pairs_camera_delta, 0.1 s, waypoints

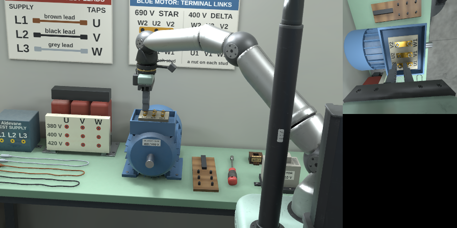R -87 -26 1721, -4 94 33, -6 33 -94, 17. Camera 800, 4 -94 -34

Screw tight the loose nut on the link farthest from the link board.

position x=+0 y=+0 z=+1 rotation rx=+1.4 ry=-39.3 rz=-14.0
